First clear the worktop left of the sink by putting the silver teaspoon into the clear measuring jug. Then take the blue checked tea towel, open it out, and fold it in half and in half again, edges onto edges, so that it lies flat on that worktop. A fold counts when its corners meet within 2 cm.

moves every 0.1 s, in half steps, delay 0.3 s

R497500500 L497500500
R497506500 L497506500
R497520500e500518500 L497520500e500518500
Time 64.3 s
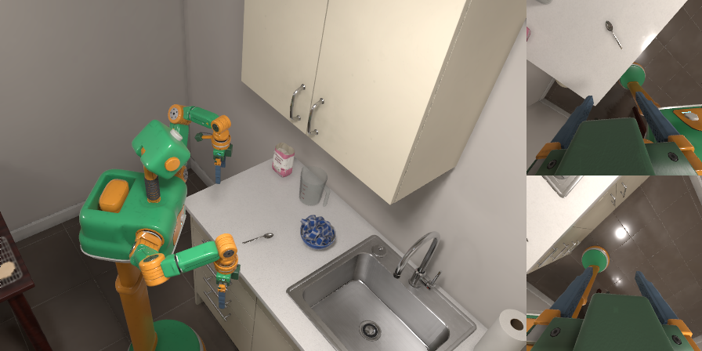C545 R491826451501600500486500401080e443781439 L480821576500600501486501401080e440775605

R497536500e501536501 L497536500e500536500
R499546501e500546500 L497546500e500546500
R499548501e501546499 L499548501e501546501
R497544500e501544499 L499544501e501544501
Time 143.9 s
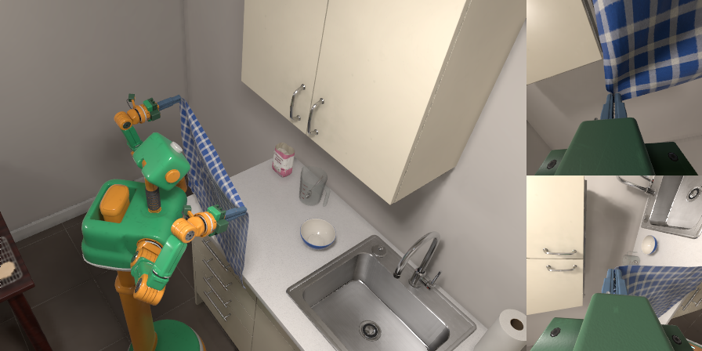C545 R502779496568534565478594474001e438799434 L437778636578497562489597519002e400829608

hold
hold
hold
hold
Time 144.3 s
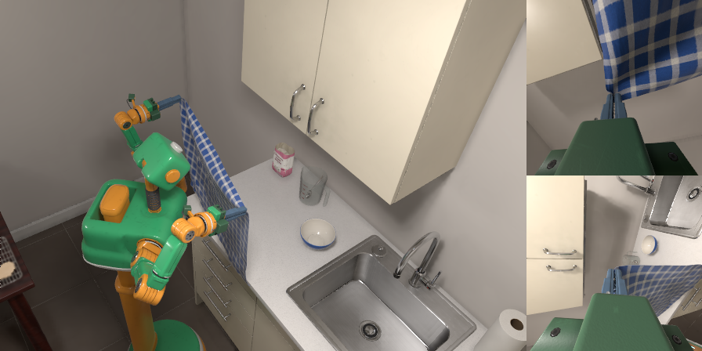C545 R502779496568534565478594474001e438799434 L437778636578497562489597519002e400829608

hold
hold
hold
hold
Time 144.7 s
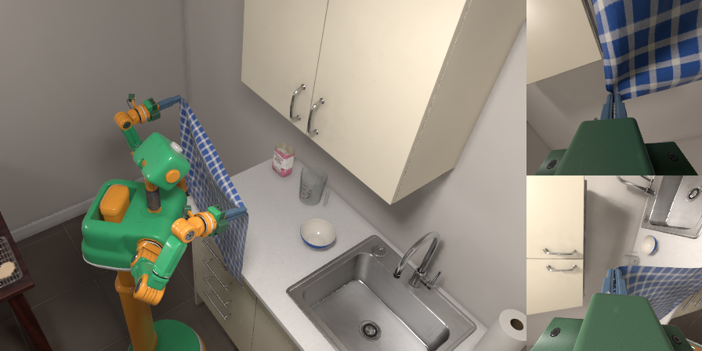C545 R502779496568534565478594474001e438799434 L437778636578497562489597519002e400829608

hold
hold
hold
hold
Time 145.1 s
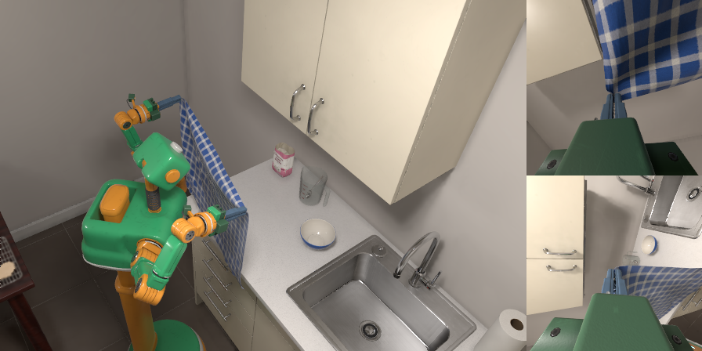C545 R502779496568534565478594474001e438799434 L437778636578497562489597519002e400829608

hold
hold
hold
hold
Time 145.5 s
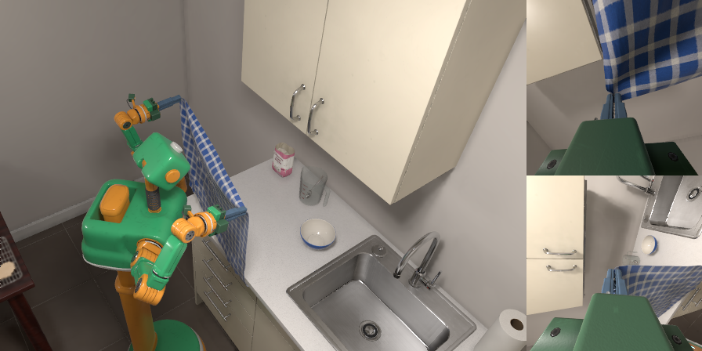C545 R502779496568534565478594474001e438799434 L437778636578497562489597519002e400829608

hold
hold
hold
hold
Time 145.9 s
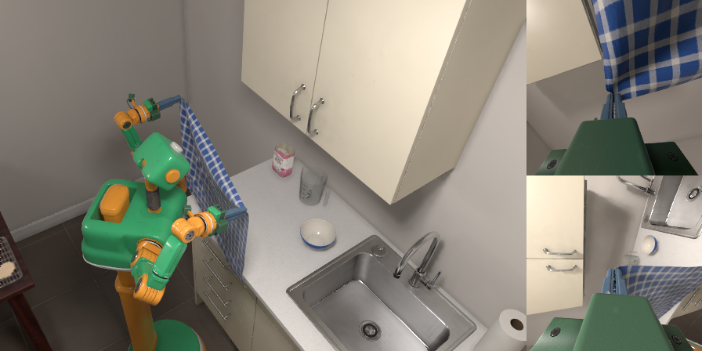C545 R502779496568534565478594474001e438799434 L437778636578497562489597519002e400829608

hold
hold
hold
hold
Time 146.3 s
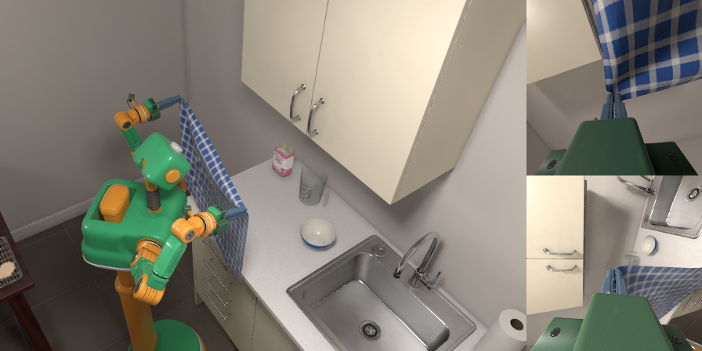C545 R502779496568534565478594474001e438799434 L437778636578497562489597519002e400829608

hold
hold
hold
hold
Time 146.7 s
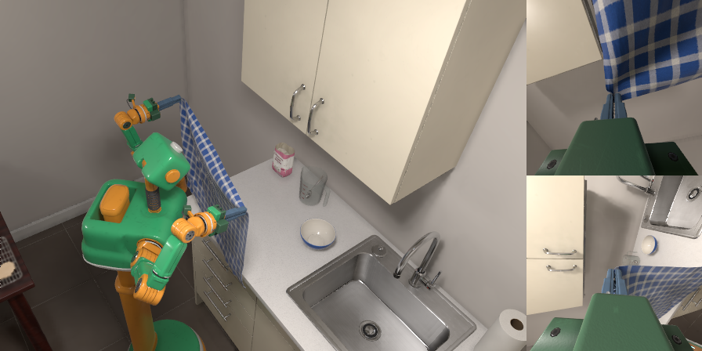C545 R502779496568534565478594474001e438799434 L437778636578497562489597519002e400829608

hold
hold
hold
hold
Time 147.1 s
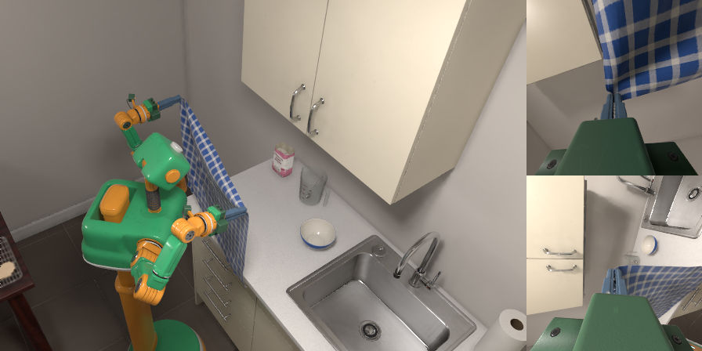C545 R502779496568534565478594474001e438799434 L437778636578497562489597519002e400829608

hold
hold
R503512500499500501500 L500512500500500503500
R504526501497500503500 L501526501497500506500
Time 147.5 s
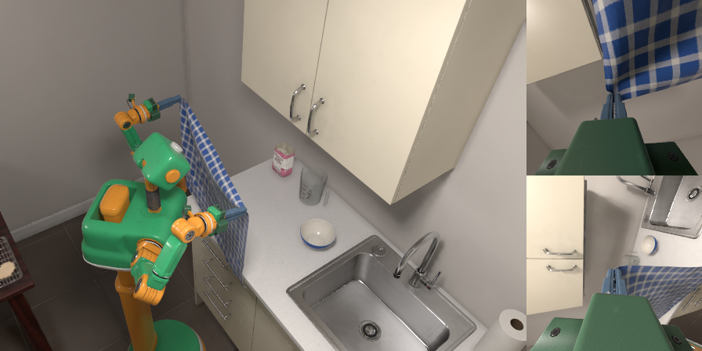C545 R502779496568534565478594474001e438799434 L437778636578497562489597519002e400829608

R514542506496498504500 L511544506490500510500
R528554511493498507500 L525556511487502513500
R544560518493500507500 L541560518484502513500
R554558525493500507500 L555558524484502513500
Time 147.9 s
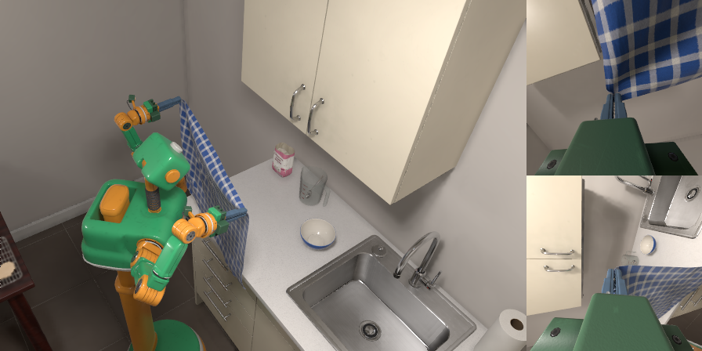C545 R503782497567535565477593473001e439800433 L437782636578500562486597518002e401832608

R559554528494502506500 L561554527484502513500
R562550528494502506500 L561550527487502513500
R561548527494502506500 L559548528489502511500e513520504
R561546527496502504500 L562546528489502511500e504520499
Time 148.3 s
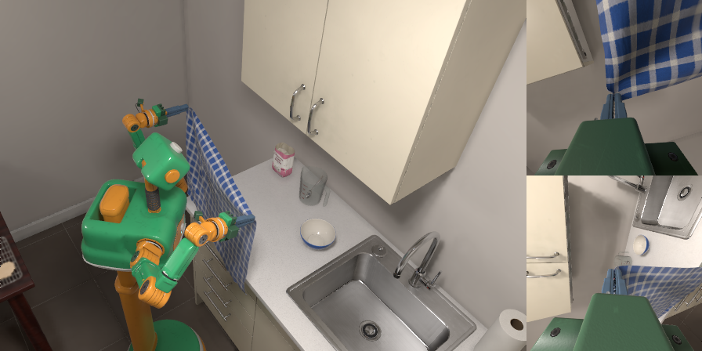C545 R512795501565542564472591468001e445801435 L446794641579513560478597508002e407837613

R561546527497504503500 L561546527490500510500e511516503
R561546527497504503500 L559546528490500510500e520514508
R561544527497504503500 L559546528492500511500e520508508
R561544527496502501500 L559544528490500513500e518502510
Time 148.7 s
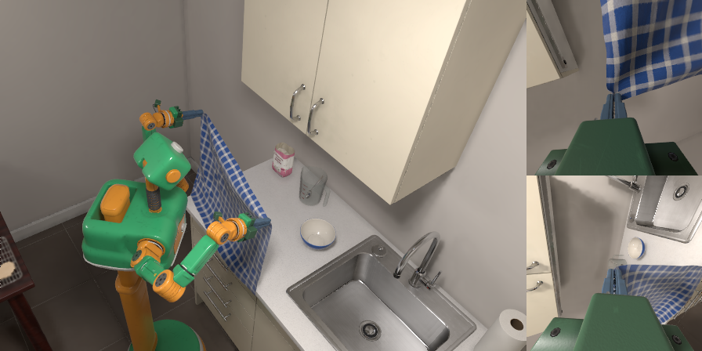C545 R525805508564547561468588465001e454801441 L459805647578525558470595500002e410841614

R559544525497504500500 L558544527492498511500
R554540522500504500500 L552540524493498510500
R541528515 L537530517494500509500
R525518508 L520520511
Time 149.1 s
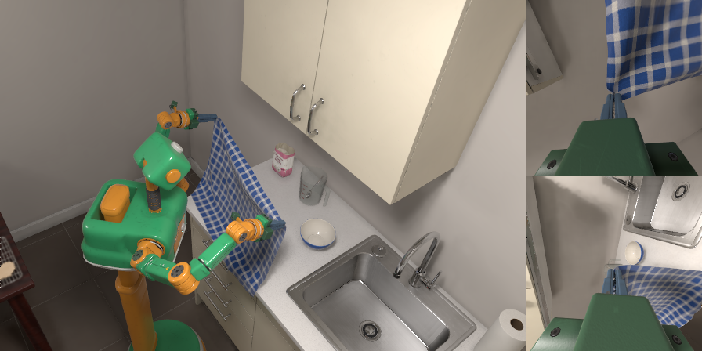C545 R539815514563550559465586463001e464803450 L473814653576535555462592494002e414842616

R510508501 L507508504499500501500
R499502499499502499500
L496500499
hold
